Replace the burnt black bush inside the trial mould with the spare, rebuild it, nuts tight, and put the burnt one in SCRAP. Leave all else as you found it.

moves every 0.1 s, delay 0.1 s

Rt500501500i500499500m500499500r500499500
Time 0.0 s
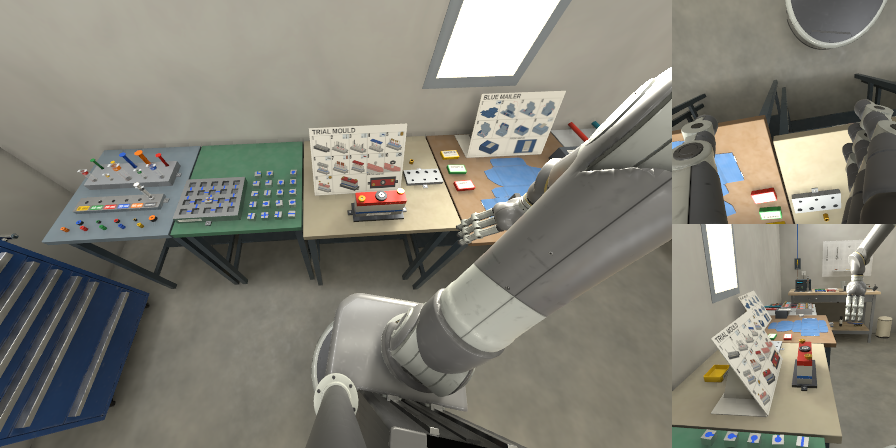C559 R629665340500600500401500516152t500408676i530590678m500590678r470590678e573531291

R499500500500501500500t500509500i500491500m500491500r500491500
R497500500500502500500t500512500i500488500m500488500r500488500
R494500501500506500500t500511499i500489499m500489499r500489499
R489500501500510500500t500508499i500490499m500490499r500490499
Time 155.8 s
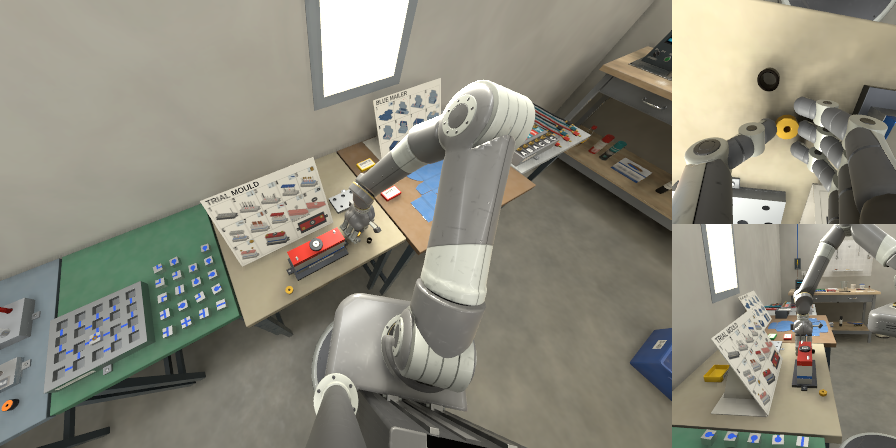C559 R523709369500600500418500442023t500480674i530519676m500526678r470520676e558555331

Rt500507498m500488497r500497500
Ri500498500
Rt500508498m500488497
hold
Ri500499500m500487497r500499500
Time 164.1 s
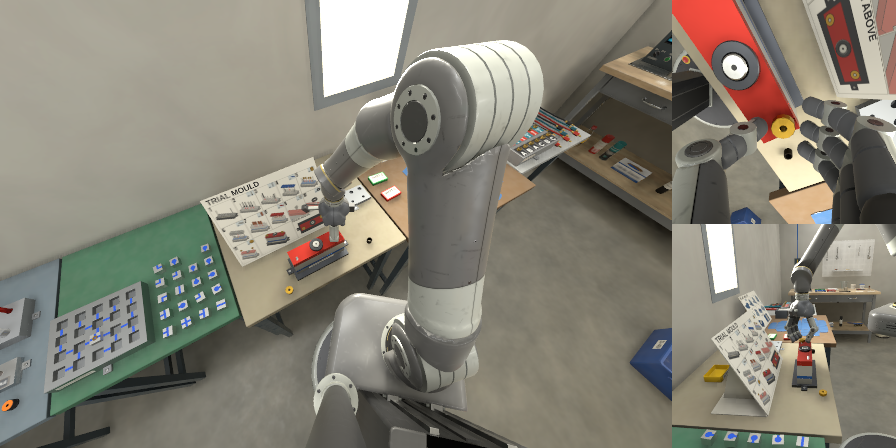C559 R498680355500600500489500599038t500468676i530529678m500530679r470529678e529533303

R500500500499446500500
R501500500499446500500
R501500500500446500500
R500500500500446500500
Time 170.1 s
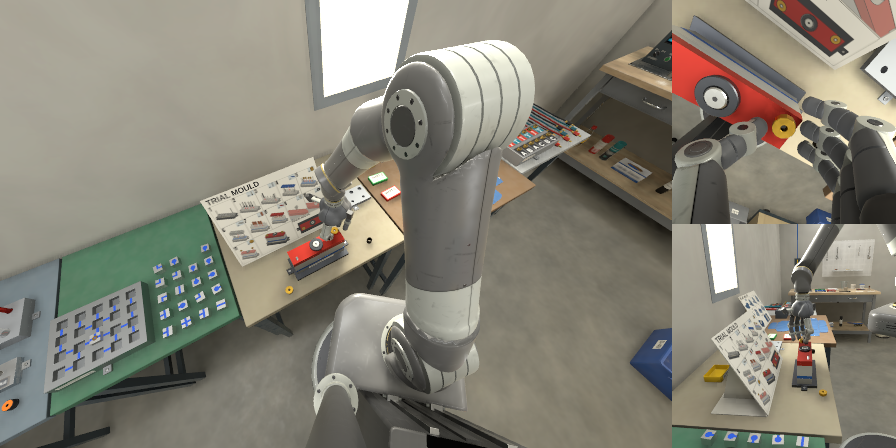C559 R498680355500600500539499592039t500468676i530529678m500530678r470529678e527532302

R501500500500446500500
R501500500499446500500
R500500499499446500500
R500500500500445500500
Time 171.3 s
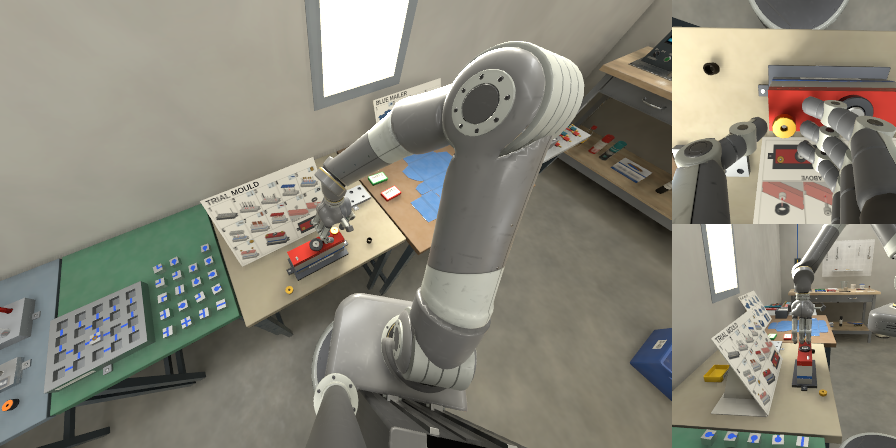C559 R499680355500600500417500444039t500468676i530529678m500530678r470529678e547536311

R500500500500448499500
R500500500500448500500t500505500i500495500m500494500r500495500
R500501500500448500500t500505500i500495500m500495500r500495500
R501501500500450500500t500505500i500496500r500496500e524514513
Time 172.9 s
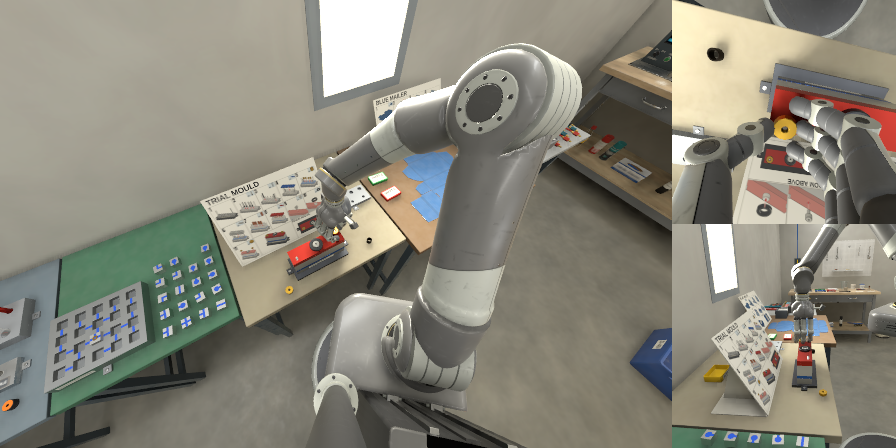C559 R499681355500600500416500446024t500477675i530515676m500524679r470515676e549538313

R499500500501555500500t500505498i500503501m500492498r500503501
R499500500500555500500m500493498
R499500501500555500500t500503499i500503500m500494498r500503500
R500500501500555500500t500504499m500493498
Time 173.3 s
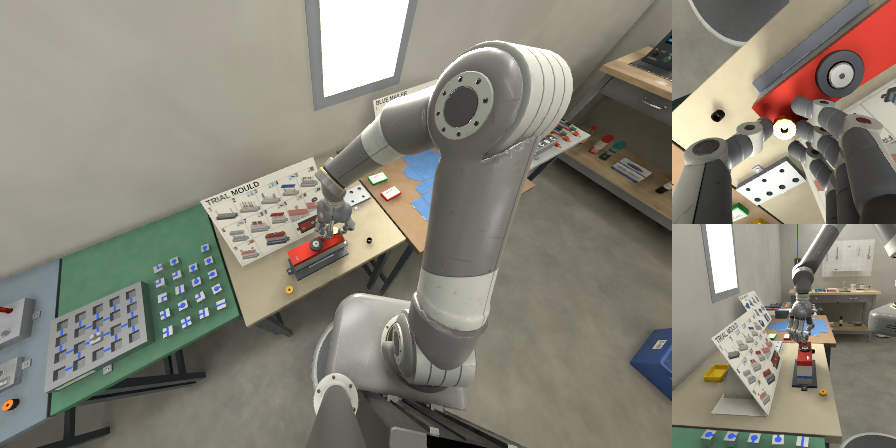C559 R499681355500600500404500528024t500476675i530517677m500523679r470517677e541535309

R500500501500555500500t500507498i500499500m500492498r500499500
R500500501500555500500t500510497m500491498
R500500501500554500500t500512496i500496499m500490497r500496499
R500500500500554500500t500511496i500498499m500491497r500498499
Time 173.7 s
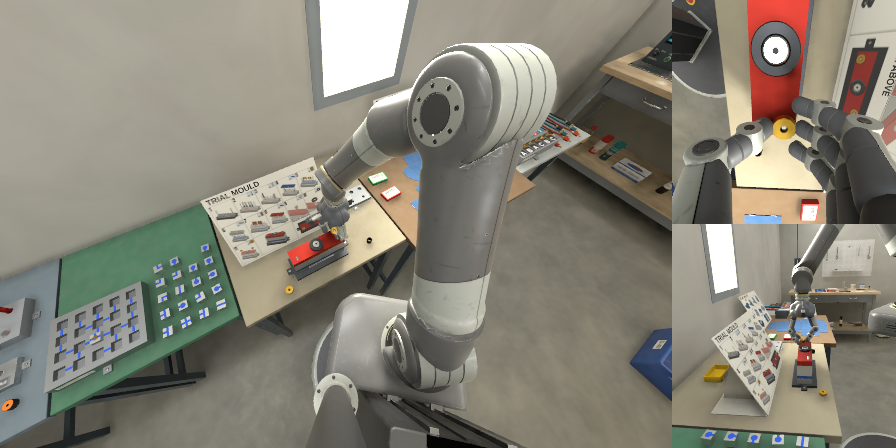C559 R498681355500600500458500591024t500476676i530517677m500523679r470517677e535534306

R500500501500555500500t500509497m500492498
R501500501500555500500t500508498i500501500r500501500
R501500501500554500500t500507498
R501500501500555500500
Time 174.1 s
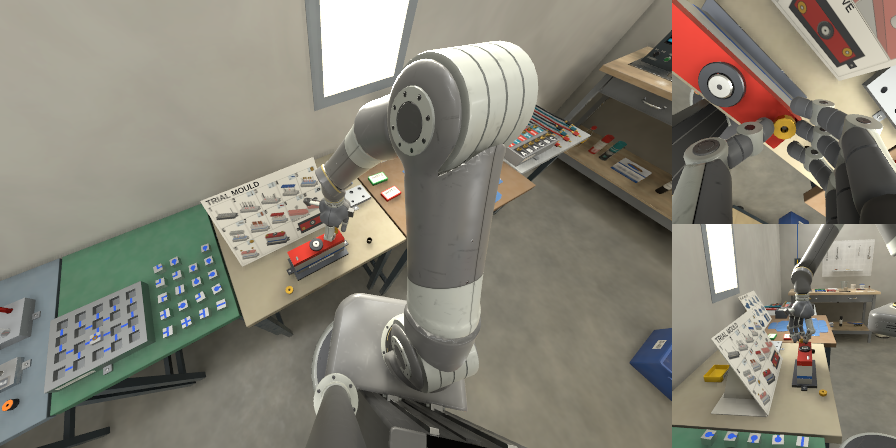C559 R498681355500600500541500591024t500476676i530516676m500523679r470516676e529533303

R501500500500555500500t500507498
R501501500500556499500
R501501500500557499500i500501501r500501501
R501500500500557500500t500507498m500493498
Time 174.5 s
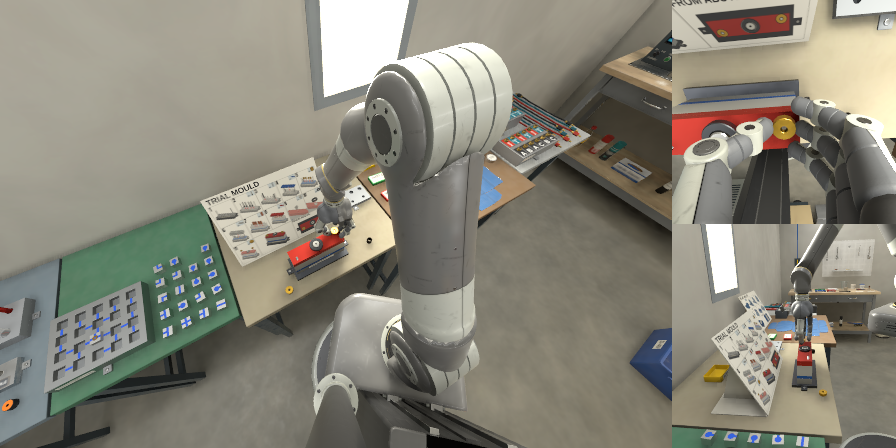C559 R498681355500600500596500528024t500476676i530516676m500523679r470517676e522533300

R501500500500554500500
R501501500500541500500t500506498
R500500500500522500500t500504499m500495499
R500499499500495500500t500501500m500498500
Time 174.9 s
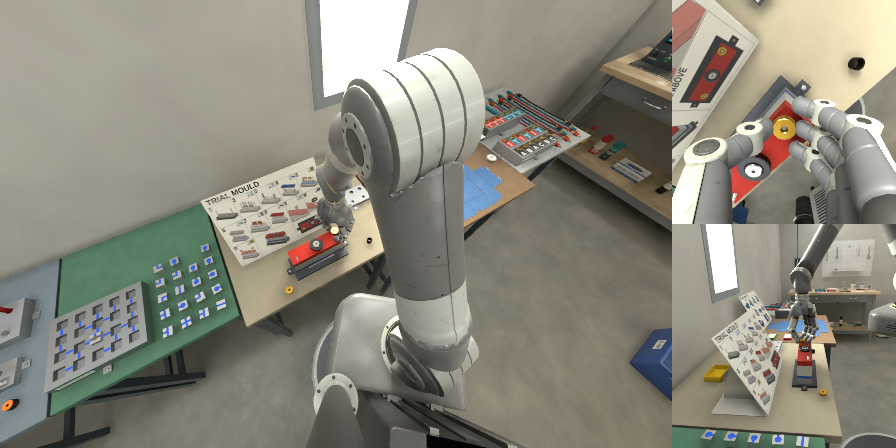C559 R499681355500600500591500459024t500476676i530517677m500523679r470518677e516533298

R501498500500471500500t500499500i500501500m500501500r500501500
R501498500500454500500t500498500i500502500m500502500r500502500
R500499499500446500500t500497500i500504500m500504500r500504500
R500500499500444500500t500496500i500505500m500504500r500505500
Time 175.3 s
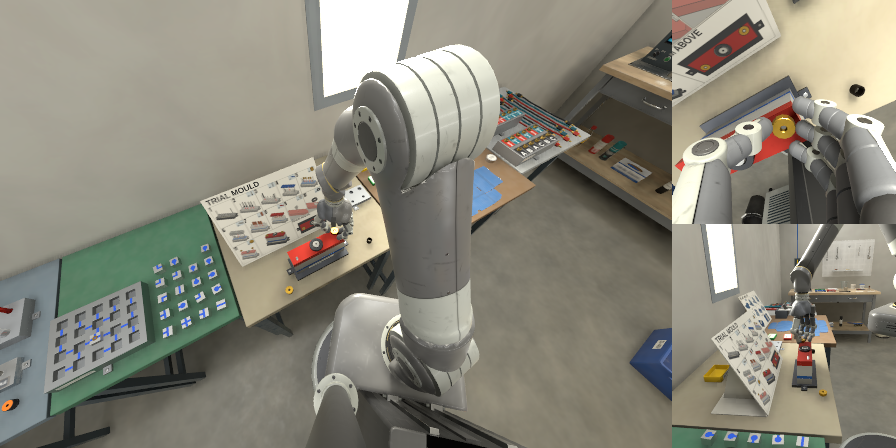C559 R499680355500600500600500507028t500474676i530519677m500525679r470519677e519533298

R500500500500445500500t500493499i500509500m500505499r500509500
R500500500500445500500t500496500i500508501r500508501
R500500500500445500500m500502499
R500500500500445500500i500503501e517501507
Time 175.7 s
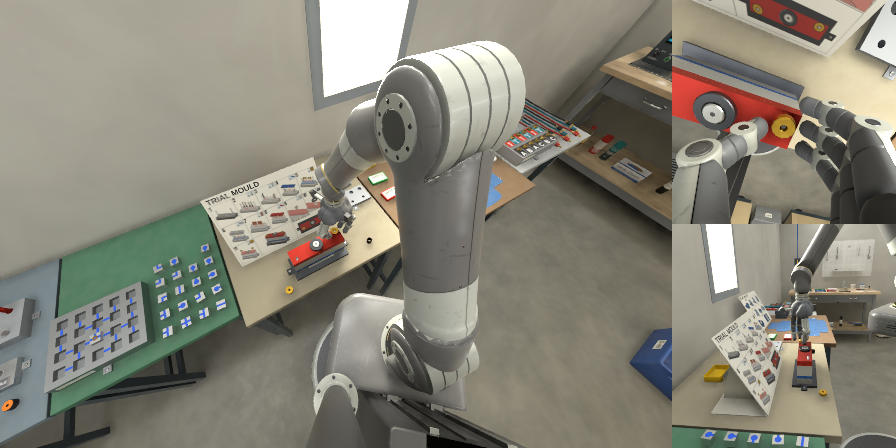C559 R498680355500600500559500581038t500468676i530527678m500529678r470527678e525533301

R500500500500446500500i500502500r500502500
R501500500500446500500
R500500500499445500500
R500500500499446500500
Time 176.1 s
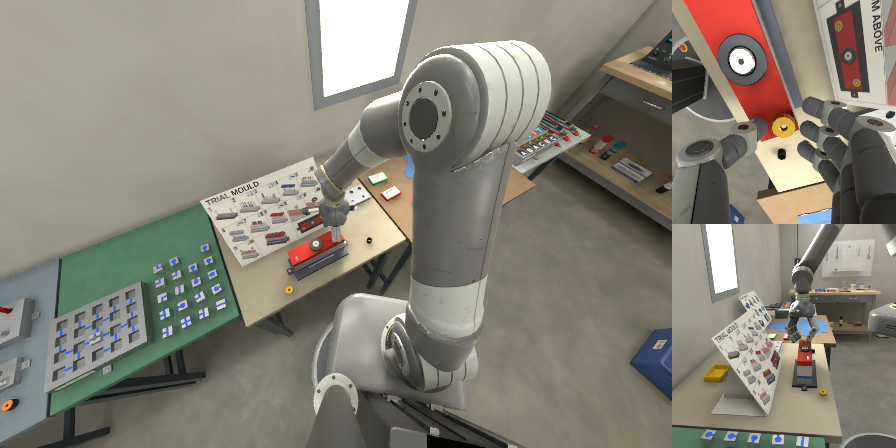C559 R499680355500600501478499598038t500468676i530529678m500530678r470529678e532533304

R500500500500446500500
R500500500500446500500
R500500500500446500500
R500500500500445500500
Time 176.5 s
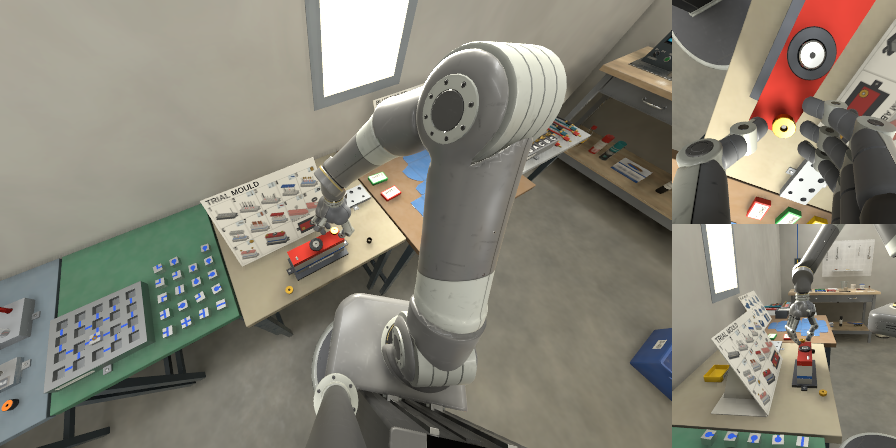C559 R498680355500600501412500548038t500468676i530529678m500530678r470530678e538534307

R501500500499445500500
R501500500499446500500
R500500500500446500500
R500500500500446500500
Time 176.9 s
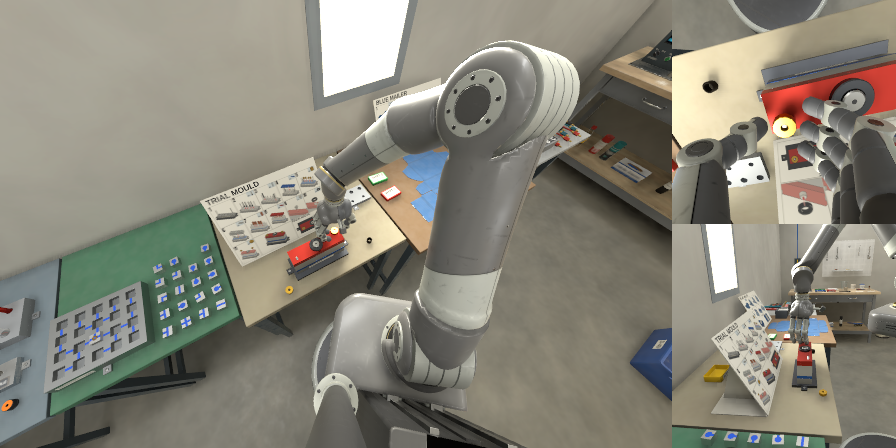C559 R499680355500600500406500465038t500468676i530529678m500530678r470530678e545536310

R500500500500447500500
R500500500500447500500t500505500i500496500m500496500r500496500
R500500500500448500500t500506500i500495500m500495500r500495500
R500501500500448500500t500506500i500495500m500495500r500495500
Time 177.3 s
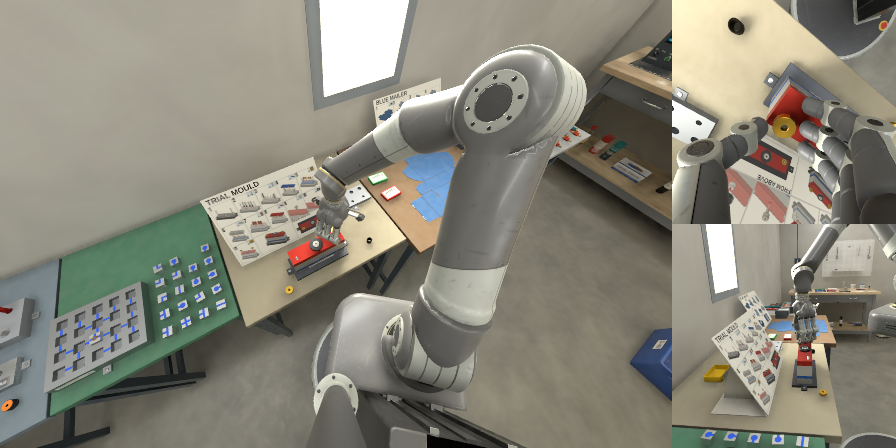C559 R498680355500600500462500407035t500470676i530528678m500528678r470528678e551538314

R500502499500446500500t500506500i500495500m500495500r500495500e531518517
R500502499500446500500i500495500m500495500r500495500e548532526
R501501501500464500500t500506498i500498499m500498499r500498499e537527519
R500500501500486500500t500511495i500497498m500495498r500497498
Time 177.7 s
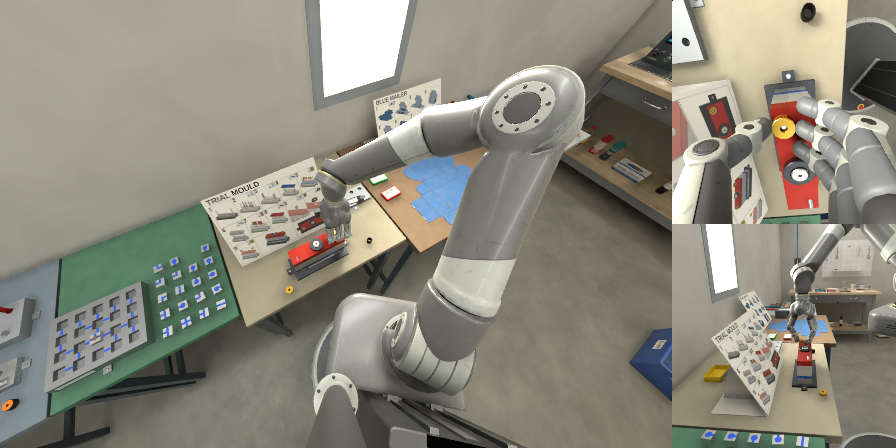C559 R498681355500600500540500408026t500475677i530522678m500524678r470522678e565547321

Rt500515494i500495498m500493497r500495498
Rm500492497
R500500498500502500500t500513495i500496499m500490497r500496499
R500500497500520500500t500514495i500496499m500488496r500496499e481484490
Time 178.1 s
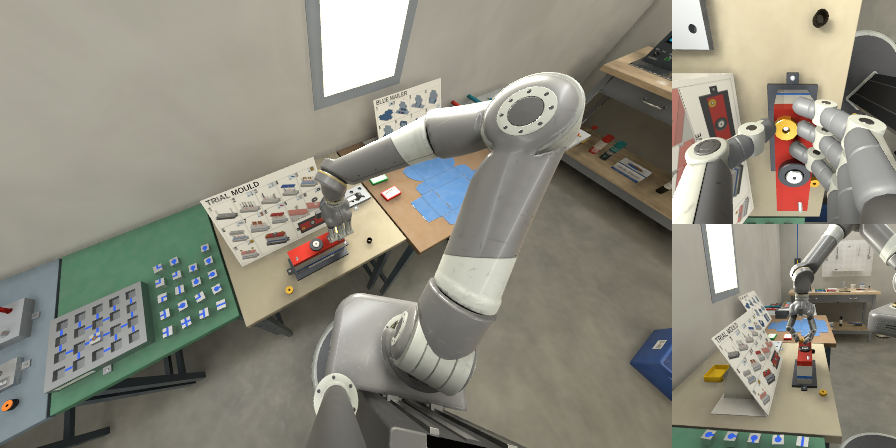C559 R498681356500600500545500411023t500478675i530518676m500525678r470518676e568550323

R501500497500542500500e458469478
R500499497500553500500t500513496m500488497e454470476
R500499498500555500500t500512496
R500499498500554501500t500512496i500501500m500489497r500501500
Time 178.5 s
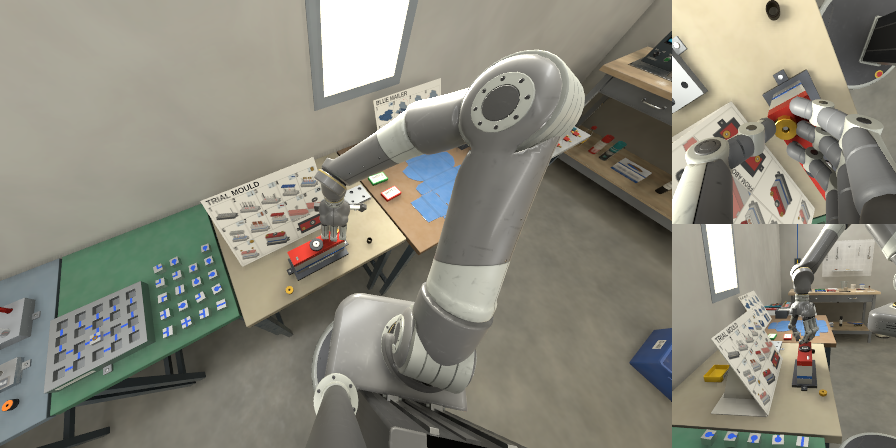C559 R499681356501600500485500401023t500478675i530515675m500524678r470515675e555541316

R499499498500555501500t500510497i500501501m500490498r500501501
R498500499500556500500t500508497i500503501m500492498r500503501
R498500499500556500500t500507498m500491498
R498500500500556500500t500506498i500503501m500494498r500503501
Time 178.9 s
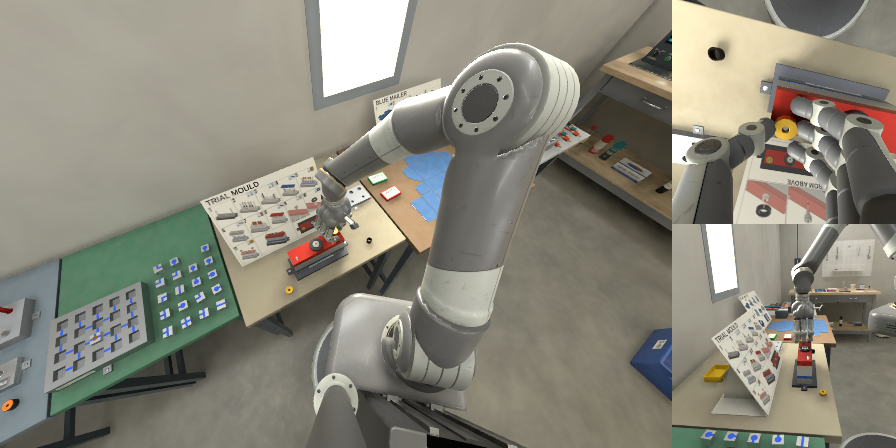C559 R499681355500600500416500445023t500478675i530516676m500524678r470517676e547537313

R498499500500556500500t500506498m500493498
R498500501501556500500
R498500501501556500500
R499499501500557500500
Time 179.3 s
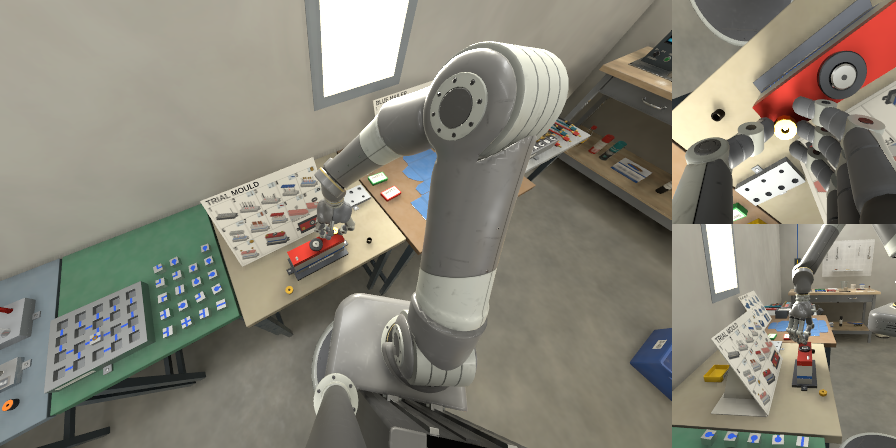C559 R499681355500600500404500527023t500477676i530518677m500524678r470519677e540535309

R499500502500557501500
R499500502501556500500t500508498i500499500m500492498r500499500
R500499502501555500500
R500500502501556500500
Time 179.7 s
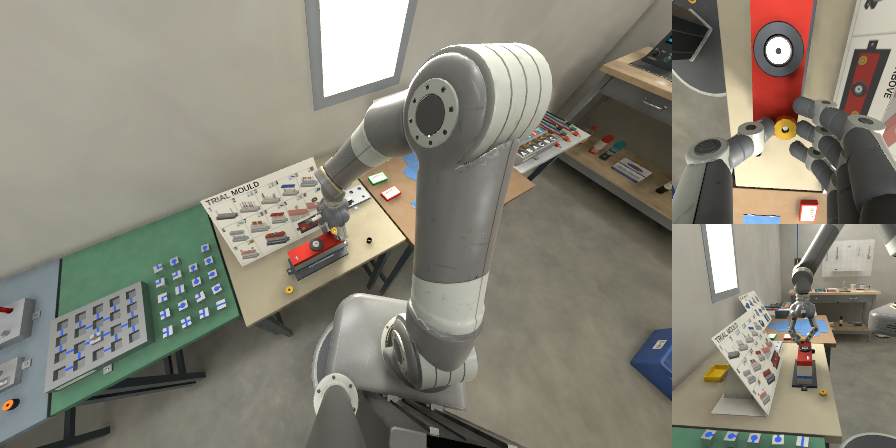C559 R498681355500600500457500590023t500477676i530518677m500524678r470519677e534534306

R500500502500556500500
R501500502500556500500t500506498i500501500m500494498r500501500
R501500502501557500500t500505498
R501500501501558500500t500504499
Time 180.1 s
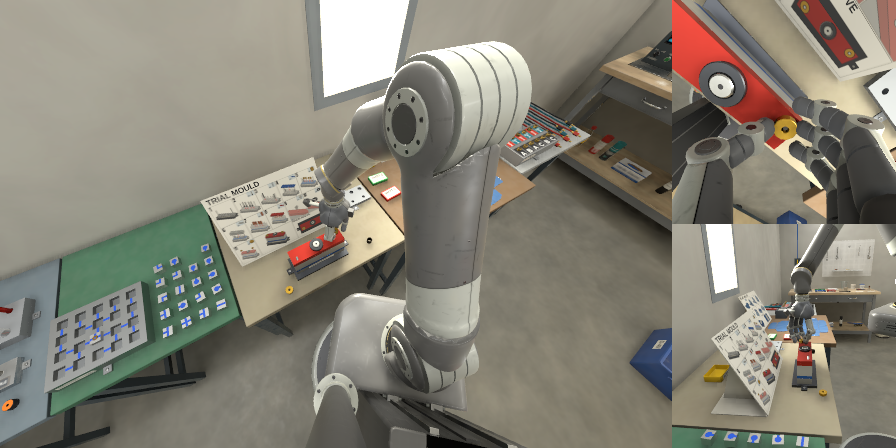C559 R498681355500600499540500592023t500477676i530518677m500524678r470518677e528533303

R502500501501559500500i500501500
R502500501500559500500t500506498m500493498
R501500500500558500500t500507498
R501500500500558500500i500499500m500493498
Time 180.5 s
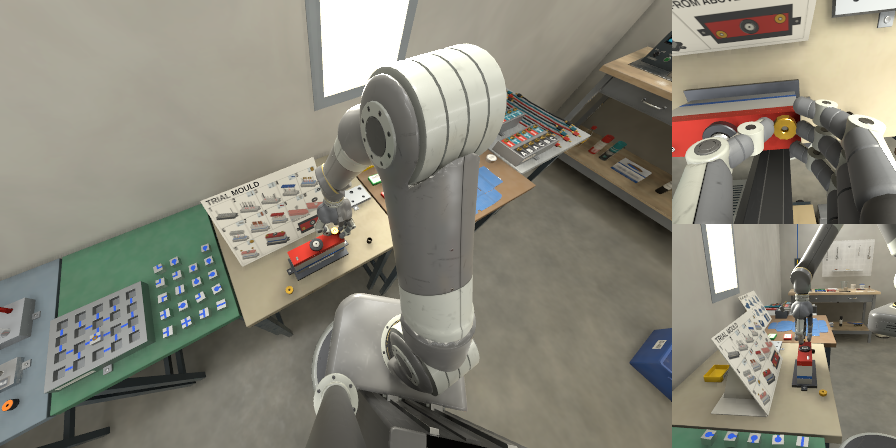C559 R498681355500600500597500526024t500477676i530519677m500524678r470519677e521533300

R502500500500552500500
R501500500500542500500t500506498m500494498
R501499499500520499500t500503499i500501500m500497499
R501498499500494499500t500499500m500501500
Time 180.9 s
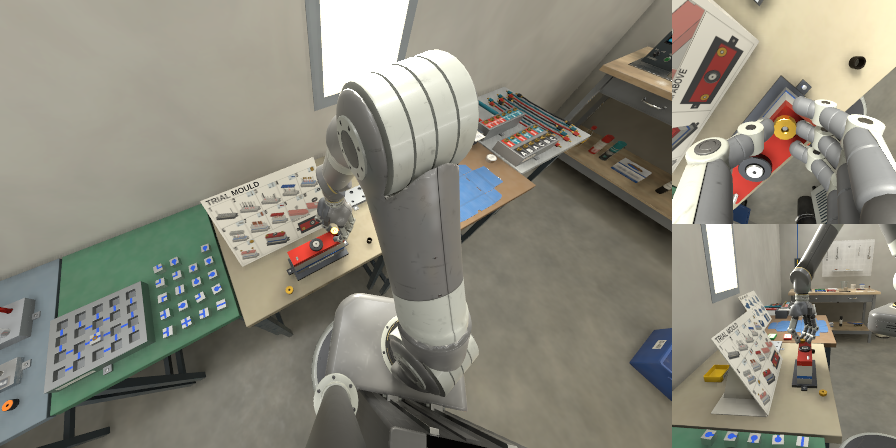C559 R498681355500600500591500458024t500477676i530518677m500524678r470519677e515534297

R501498499500470500500t500498500i500503500m500502500r500502500
R501498499500452500500t500497500i500504500m500503500r500504500
R501499500500444500500t500496500i500505500m500504500r500505500
R500500500500442500500t500493500i500507501m500505500r500507501
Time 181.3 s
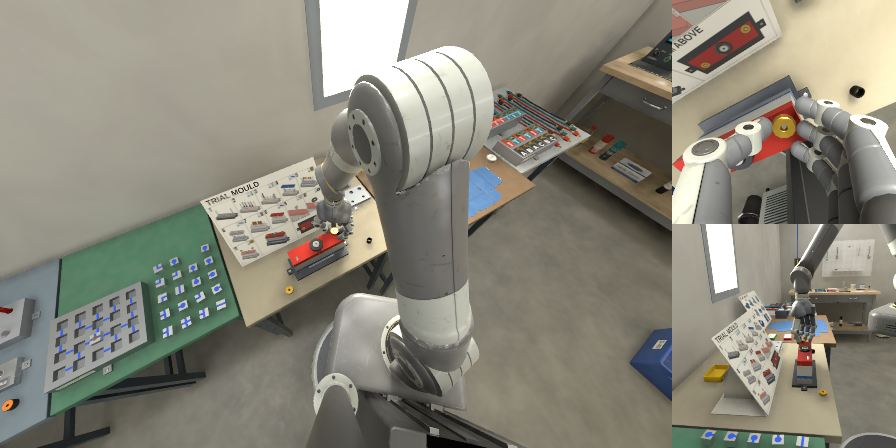C559 R498680355500600500599500510029t500473676i530521677m500526678r470521677e518533298

R500500500500443500500t500494499i500506501m500503500r500507501
R500500500500445501500t500496500i500505501
R500499500500446501500t500499500
R501499501500446500500
